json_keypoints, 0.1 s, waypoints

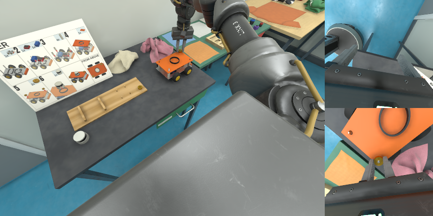R 621 -545 872, 0 0 -100, 48 88 0, 23. L 450 400 961, 0 0 -100, 100 9 0, 110. Base. Head -36 58. Camera 107 -41 1325, 43 -31 -84, -58 -81 0
{"right": {"points": [620.4, -545.0, 992.1, 610.4, -564.1, 872.1, 631.0, -526.3, 872.1]}, "left": {"points": [450.6, 400.3, 1081.4, 514.8, 405.9, 961.1, 385.3, 394.4, 961.6]}, "base": [0.0, 0.0, 0.000], "head": [-0.624, 1.005]}

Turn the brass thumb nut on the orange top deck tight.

{"right": {"points": [619.9, -545.1, 991.8, 613.0, -552.5, 871.8, 627.2, -538.4, 871.8]}, "left": {"points": [450.4, 400.5, 1081.6, 514.7, 406.2, 961.3, 385.2, 394.7, 961.8]}, "base": [-0.1, 0.0, 0.000]}
